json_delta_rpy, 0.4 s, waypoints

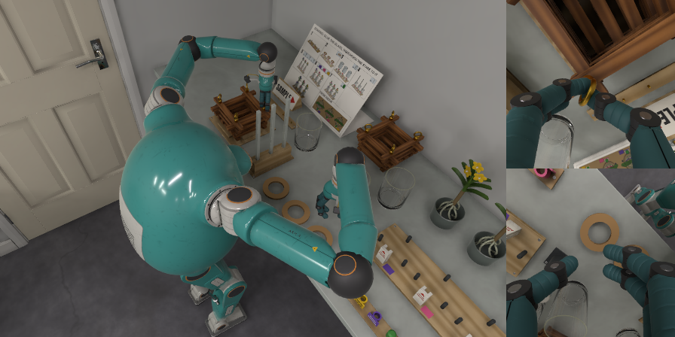R 306 -312 206, -1 -1 -100, -70 71 0, 25, tips 0 -22 146, 12 21 147, -12 20 146. L 445 262 137, 0 0 -100, 60 80 0, 2, tips 0 0 142, 12 -7 143, -12 -31 146. Base. Camera -232 -705 1178, 34 53 -78, 85 -53 1

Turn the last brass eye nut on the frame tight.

{"right": {"position": {"x": -0.6, "y": -0.5, "z": 0.1}, "thumb": {"thumb_x": 0.0, "thumb_y": 0.6, "thumb_z": 0.0}, "index": {"index_x": 0.0, "index_y": -0.4, "index_z": -0.1}, "middle": {"middle_x": 0.0, "middle_y": 0.1, "middle_z": -0.1}}, "left": {"position": {"x": -6.3, "y": -3.2, "z": 0.2}, "rotation": {"roll": -0.3, "pitch": 0.2, "yaw": -47.0}, "grip": 0.00, "thumb": {"thumb_x": 0.0, "thumb_y": -16.2, "thumb_z": -11.1}, "index": {"index_x": 0.0, "index_y": 15.1, "index_z": -8.0}, "middle": {"middle_x": 0.0, "middle_y": 0.1, "middle_z": 0.0}}, "base": {"forward": -0.1, "left": 0.0, "turn_left": 0.0}}
